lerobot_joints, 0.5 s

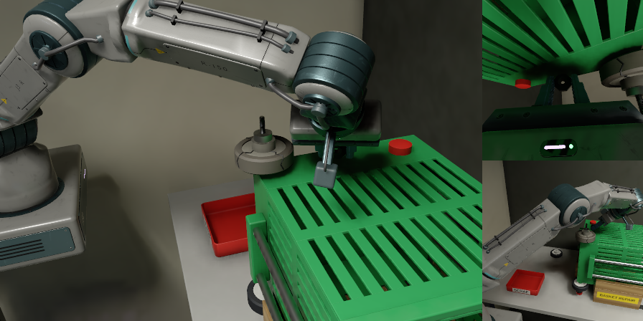R joints 56 53 20 50 25 90 -107, 587 -360 369, 32 60 -74, -89 46 -1, 29. Torso joints 516. Base. Camera 307 -927 691, 20 86 -47, 96 -27 -7
{"j1.pos": 55.6, "j2.pos": 53.0, "j3.pos": 20.2, "j4.pos": 50.5, "j5.pos": 25.1, "j6.pos": 89.6, "j7.pos": -107.0, "grip.pos": 26, "t1.pos": 516.0, "forward.pos": 0.0, "left.pos": 0.0, "turn_left.pos": 0.0}

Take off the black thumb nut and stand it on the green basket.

{"j1.pos": 56.5, "j2.pos": 54.4, "j3.pos": 20.9, "j4.pos": 51.5, "j5.pos": 26.4, "j6.pos": 89.0, "j7.pos": -107.8, "grip.pos": 0, "t1.pos": 516.0, "forward.pos": 0.0, "left.pos": 0.0, "turn_left.pos": 0.0}
